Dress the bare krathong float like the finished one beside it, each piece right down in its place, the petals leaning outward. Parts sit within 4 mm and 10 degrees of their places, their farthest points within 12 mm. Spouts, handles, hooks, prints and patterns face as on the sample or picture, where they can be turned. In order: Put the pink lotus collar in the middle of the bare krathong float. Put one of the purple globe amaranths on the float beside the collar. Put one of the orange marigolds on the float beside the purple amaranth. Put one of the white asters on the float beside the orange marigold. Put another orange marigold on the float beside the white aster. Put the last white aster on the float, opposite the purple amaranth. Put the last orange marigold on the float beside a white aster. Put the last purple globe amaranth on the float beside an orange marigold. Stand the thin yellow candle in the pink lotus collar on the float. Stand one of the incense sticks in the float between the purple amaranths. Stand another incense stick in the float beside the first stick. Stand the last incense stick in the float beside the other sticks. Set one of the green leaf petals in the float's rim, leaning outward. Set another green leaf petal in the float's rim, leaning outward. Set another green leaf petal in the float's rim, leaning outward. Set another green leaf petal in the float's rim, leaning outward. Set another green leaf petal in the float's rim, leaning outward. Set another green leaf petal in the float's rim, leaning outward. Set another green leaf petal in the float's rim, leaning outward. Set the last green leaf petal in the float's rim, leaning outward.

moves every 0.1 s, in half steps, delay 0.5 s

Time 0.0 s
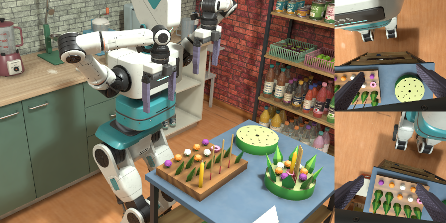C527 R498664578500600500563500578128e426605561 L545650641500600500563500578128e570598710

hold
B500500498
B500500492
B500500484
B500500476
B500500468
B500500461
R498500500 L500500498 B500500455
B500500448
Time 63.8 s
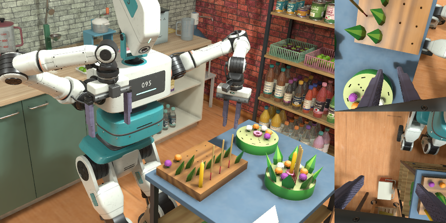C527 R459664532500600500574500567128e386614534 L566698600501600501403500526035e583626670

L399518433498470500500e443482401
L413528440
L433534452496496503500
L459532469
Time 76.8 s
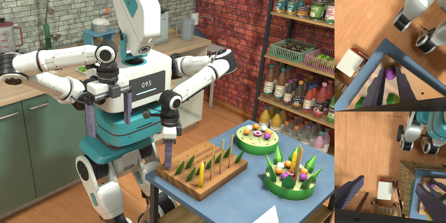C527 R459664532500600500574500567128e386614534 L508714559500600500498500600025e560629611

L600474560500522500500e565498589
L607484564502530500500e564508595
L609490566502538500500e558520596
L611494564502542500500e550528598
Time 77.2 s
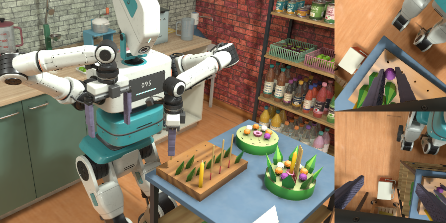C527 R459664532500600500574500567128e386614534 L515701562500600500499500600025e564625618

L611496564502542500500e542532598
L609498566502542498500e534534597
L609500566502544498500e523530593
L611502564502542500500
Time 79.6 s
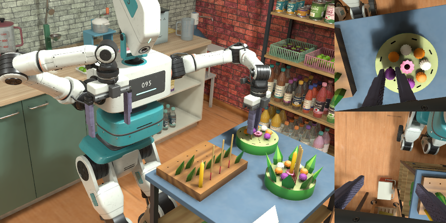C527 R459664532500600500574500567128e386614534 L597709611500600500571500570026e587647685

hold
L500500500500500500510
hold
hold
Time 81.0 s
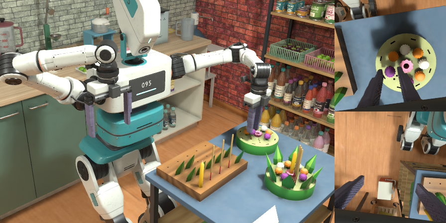C527 R459664532500600500574500567128e386614534 L598703612500600500571500570035e587646686

L500534500
L500528500
hold
hold
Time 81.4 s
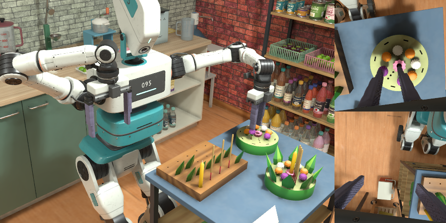C527 R459664532500600500574500567128e386614534 L601705615500600500571500570035e587647688

hold
hold
hold
L500486500500500500491
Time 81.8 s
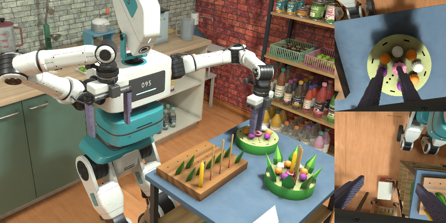C527 R459664532500600500574500567128e386614534 L601710615500600500571500570035e587649688

L495466495
L473448477e502474479
L445442458e503462465
L420448438
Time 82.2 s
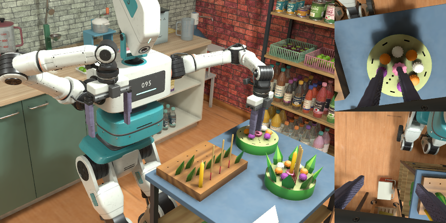C527 R459664532500600500574500567128e386614534 L601710615499600500571500570035e587649688

L405458425500498500500
L400466420500488500500
L400472416500478500500e494458407
L403476411500464500500e484454401
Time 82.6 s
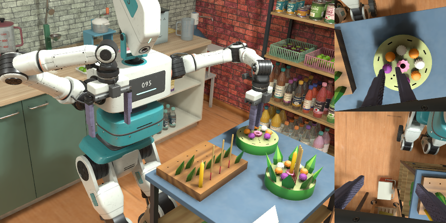C527 R459664532500600500574500567128e386614534 L595700610500600500571500570026e587644684

L406478409498452502500e475458397
L411480404498448502500e467462394
L414482399498446500500e456466391
L422484393498446500500e443472391
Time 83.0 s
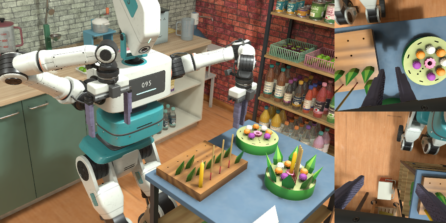C527 R459664532500600500574500567128e386614534 L573692592501600500565499576026e587635665

L431488387498448500500e434480393
L442492381498458500500e428494394
L453496379498470500500e420506396
L473508387498484500500e422520407
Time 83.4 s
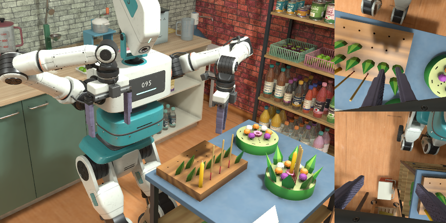C527 R459664532500600500574500567128e386613534 L553687571500600501531499595026e579626641

L491518402
L501524434
L506526468
L508516488
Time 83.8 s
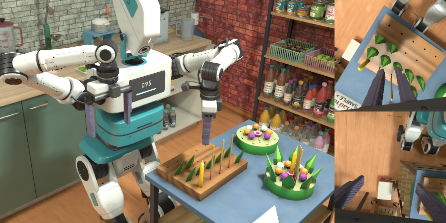C527 R459664532500600500574500567128e386614534 L539685546500600501500499600026e562624616

hold
L504500499498500500500
L502500500
hold
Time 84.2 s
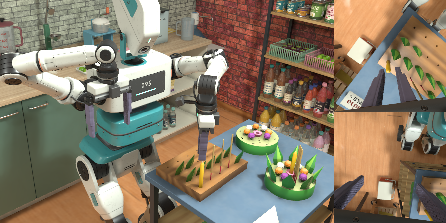C527 R459664532500600500574500567128e386614534 L537690531500600501498499600026e551630604

L502508500
L502518500
L502536500
L500550500
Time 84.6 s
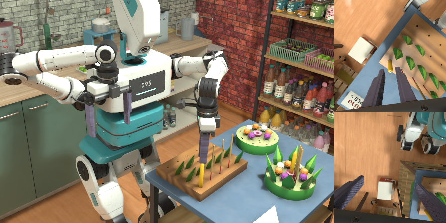C527 R459664532500600500574500567128e386614534 L538691531500600500498500600026e551630604

L500556500
L500556500
L500542500
L500524500
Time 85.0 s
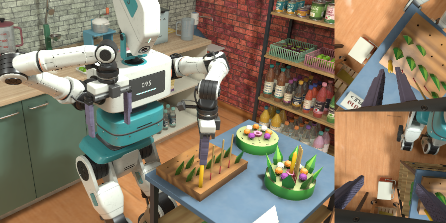C527 R459664532500600500574500567128e386614534 L538696531500600500498500600026e553632604

L500510500
hold
hold
hold
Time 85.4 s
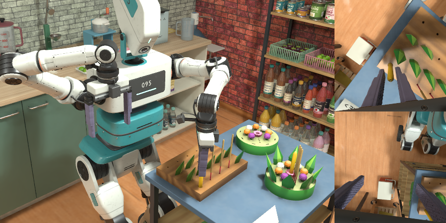C527 R459664532500600500574500567128e386614534 L538707531500600500498500600026e555637604

L500500500500500500474
hold
hold
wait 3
L500490500
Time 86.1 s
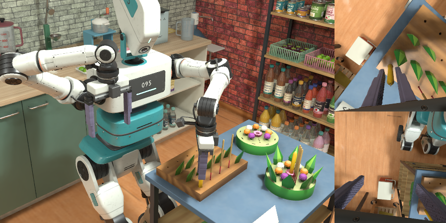C527 R459664532500600500574500567128e386614534 L538708531500600500498500600026e555638604

L500472500
L500452500
L500436500
L502420512
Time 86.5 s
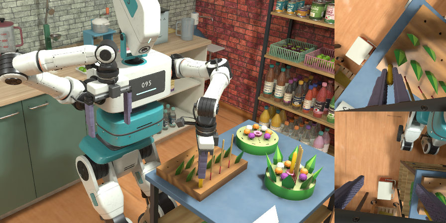C527 R459664532500600500574500567128e386614534 L538708531500600500498500600013e555638604

L507406527
L515408556
L524424587e550444578
L534446609
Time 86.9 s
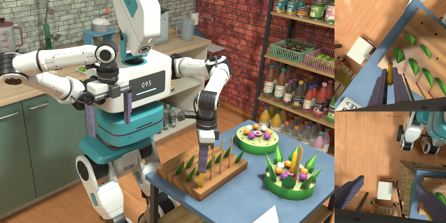C527 R459664532500600500574500567128e386614534 L538696531500600500498500600013e554634604

L541468622
L547486625502502502500
L553498624502504502500
L559504623502514502500e554514616
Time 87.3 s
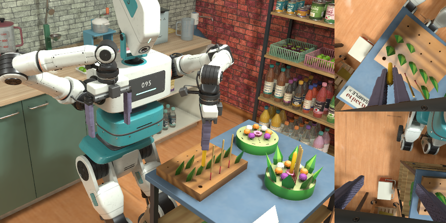C527 R459664532500600500574500567128e386614534 L541679543500600499498501600013e560622615

L565510620504528499500e544522616
L570514615504540499500e537536613
L577518611502546500500e530548610
L586520603502550500500e523554604
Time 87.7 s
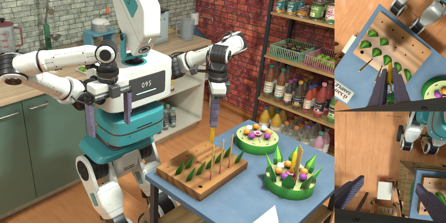C527 R459664532500600500574500567128e386614534 L551674569500600499499501600013e575620640

L595524595502550500500e513554593
L602528584504550499500e504550583
L609534574504548499500e499544566
L607538558502540500500
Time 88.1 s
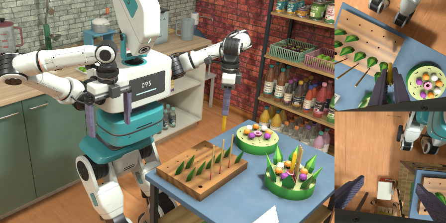C527 R459664532500600500574500567128e386614534 L569677597500600499531501595013e584627666

L598542540502528498500
L574542522502516498500
L543538510502508498500
L521526502
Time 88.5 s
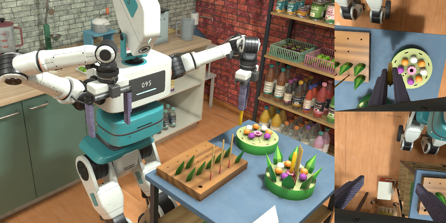C527 R459664532500600500574500567128e386614534 L592683615499600500563501578013e585638685

L506512501
hold
hold
hold
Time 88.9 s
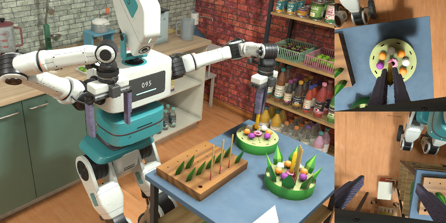C527 R459664532500600500574500567128e386614534 L604690619499600500571500570013e586644688

L502508498
L502516498
L500518500
L500516500
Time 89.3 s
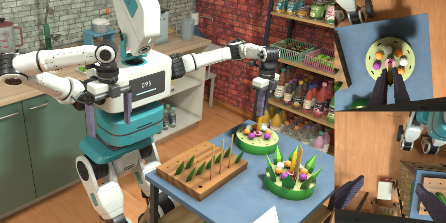C527 R459664532500600500574500567128e386614534 L605692619500600500571500570013e586644689

L500514500
L500514500
L500514500
L500516500
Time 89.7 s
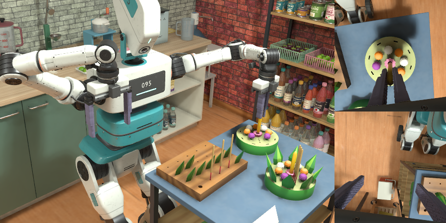C527 R459664532500600500574500567128e386614534 L605695619500600501571500570013e586645689

L500522500
L500528500
L500534500
L502538500
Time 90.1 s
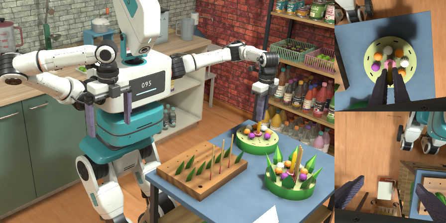C527 R459664532500600500574500567128e386614534 L605698619500600500571500570013e586646689

L502532500
L500522500
L500510500
L500502500
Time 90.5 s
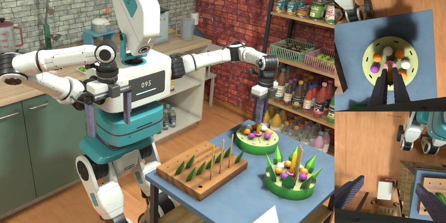C527 R459664532500600500574500567128e386614534 L605703619500600501571499570013e586648690

hold
hold
hold
L500502500500500500513
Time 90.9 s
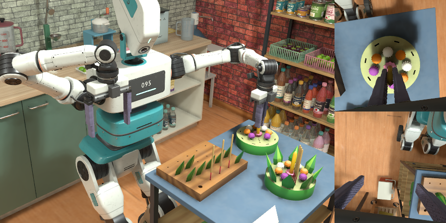C527 R459664532500600500574500567128e386614534 L605705619500600500571499570013e586649690

hold
hold
hold
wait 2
L502488500
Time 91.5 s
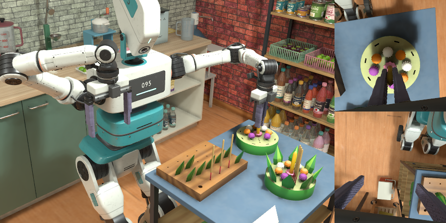C527 R459664532500600500574500567128e386614534 L605705619500600501571500570021e586649690

L502470500
L500452498e499480494
L498438498500498500500e498474492
L497420496500484500500e500470482
L494400489500460502500e500462471
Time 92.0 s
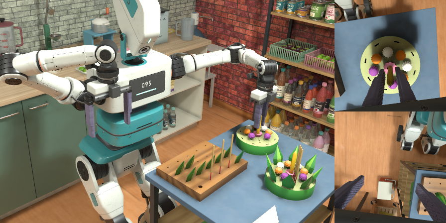C527 R459664532500600500574500567128e386614534 L605705619500600501571500570026e586648690

L488398480500436500500e499454464
L482414469500416500500e494444460
L473434458500404500500e486432460
L467450447500398500500e482434459
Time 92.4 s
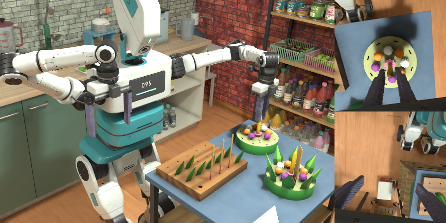C527 R459664532500600500574500567128e386614534 L605691618500600500567500574026e586643688

L464466442500398500500e486450452
L461480436500398500500e488462449
L458488435500396500500e486466450
L458494435500396500500e484468450
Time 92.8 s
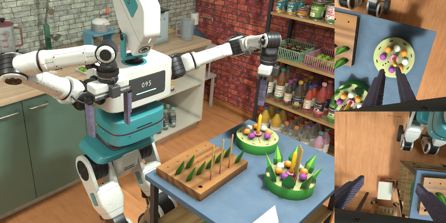C527 R459664532500600500574500567128e386614534 L602673613500600500523500597026e584631680

L458500433498396500500e484470448
L458504433498396500500e482472449
L458508435500398500500e477474447
L458510435500398500500e475476446
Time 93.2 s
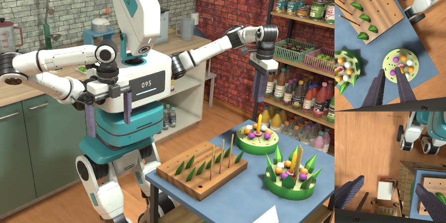C527 R459664532500600500574500567128e386614534 L592666598500600501439499580026e581621669

L458514433500398498500e473478444
L455520429498400498500e474488440
L453530428498412500500e475498438
L455540429498432500500
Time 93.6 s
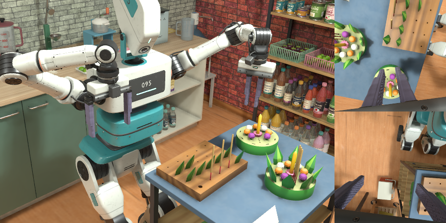C527 R459664532500600500574500567128e386614534 L583666584500600501401500513026e576614656

L466542444498456500500
L482538469500480500500
L494524491
L498510500498500500500
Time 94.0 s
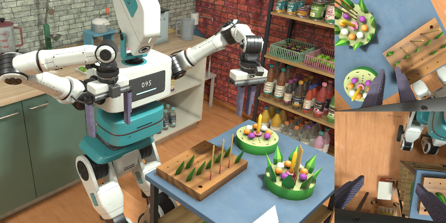C527 R459664532500600500574500567128e386614534 L574670570500600500414500449026e570612642

L500502500
hold
hold
L500508498
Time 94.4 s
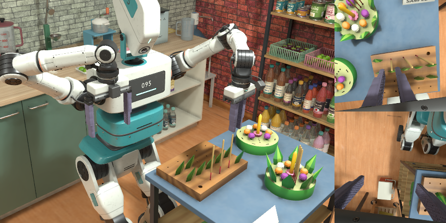C527 R459664532500600500574500567128e386614534 L568678560500600501431501427026e568613635

L500522498
L502542500
L502560500
L500572500
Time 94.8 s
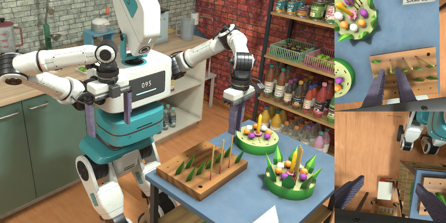C527 R459664532500600500574500567128e386614534 L568679560500600500431500428026e568613635

L500576500
L500574502
L502566502e509518492
L500548500
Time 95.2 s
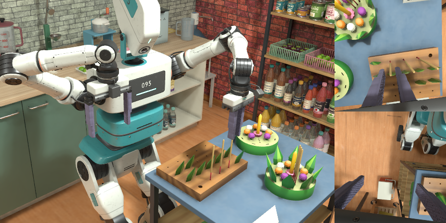C527 R459664532500600500574500567128e386614534 L568688560500600500431500428026e570616635

L500530500
L500514500
hold
hold
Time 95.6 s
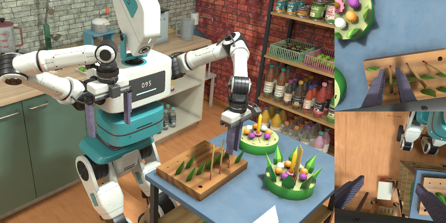C527 R459664532500600500574500567128e386614534 L568704560500600500431500428026e573621633

hold
L500498500500500500474
hold
L500500500
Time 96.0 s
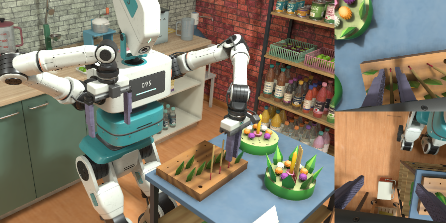C527 R459664532500600500574500567128e386614534 L568708560500600500431500428026e574623633

hold
hold
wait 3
L500490500
L500472500
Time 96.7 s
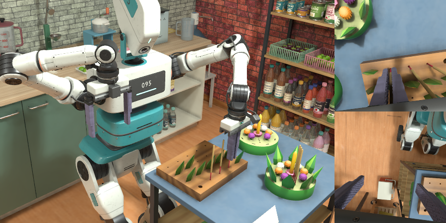C527 R459664532500600500574500567128e386614534 L568708560500600500431500428005e574623633

L500454500
L500440502
L511436514500502500500
L528438537500504500500
L547448564500518500500
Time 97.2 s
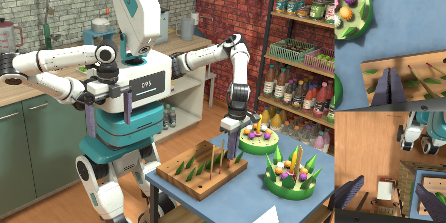C527 R459664532500600500574500567128e386614534 L568704560500600500431500428005e573622633

L567464589500542500500
L575478601500558500500e532512600
L578488605500566500500e526520601
L578496607502568498500e524530597
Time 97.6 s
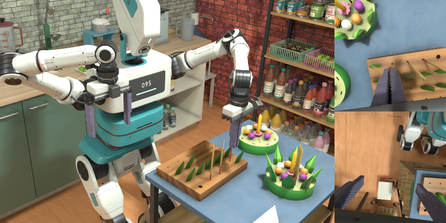C527 R459664532500600500574500567128e386614534 L572690566500600499429499430005e573617639

L578502605502566498500e519538594
L570514596500552500500e513540583
L560528584500530500500
L542532559502512500500
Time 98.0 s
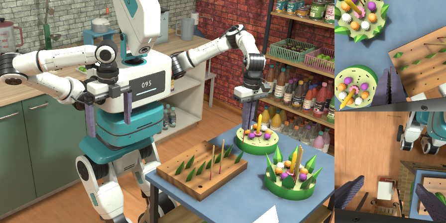C527 R459664532500600500574500567128e386614534 L589686588500600498405499468005e580620661

L520532529502504500500
L508524509
L502512502
hold
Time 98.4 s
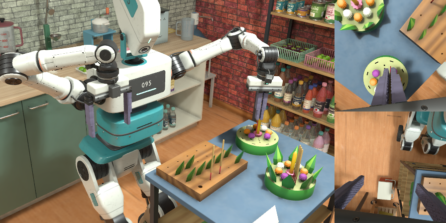C527 R459664532500600500574500567128e386614534 L602689606499600497400499499005e583629680

hold
hold
L500506498
L500514498
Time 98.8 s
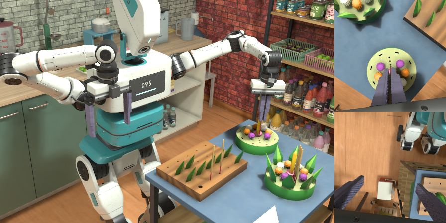C527 R459664532500600500574500567128e386614534 L605694610499600498400499501005e584632683

L500518500
L500516500
L500516500
L500516500
L500522500
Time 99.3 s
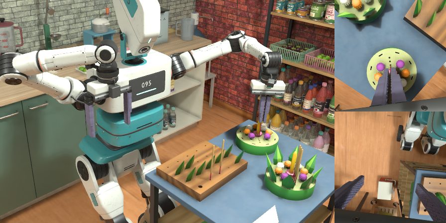C527 R459664532500600500574500567128e386614534 L605695610500600498400500501005e584632683

L500526500
L500530500e506520501
L500532500
L500528500
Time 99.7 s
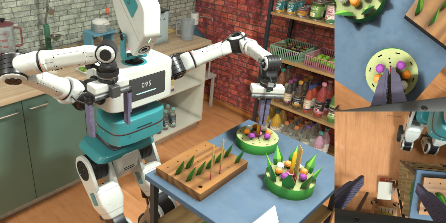C527 R459664532500600500574500567128e386614534 L605699610500600498400500501005e584634683

L500518500
L500508500
L500504500
L500502500
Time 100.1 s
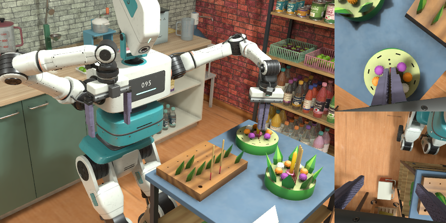C527 R459664532500600500574500567128e386614534 L605704610500600498400500500005e585637683

hold
hold
L500502500500500500515
hold
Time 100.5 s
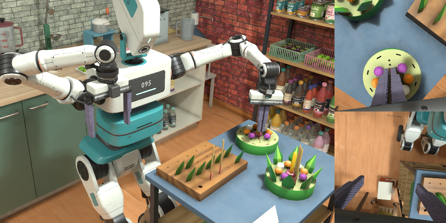C527 R459664532500600500574500567128e386614534 L605705610500600498400500500005e585637683

hold
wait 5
L500490500
L500474500
L500456498
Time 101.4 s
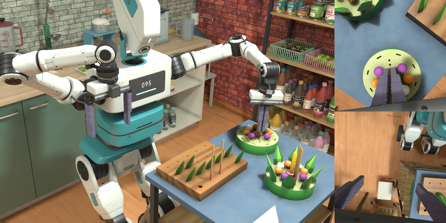C527 R459664532500600500574500567128e386614534 L605705610500600498400500500020e585637683

L500444498
L501438485
L500432461
L496436431
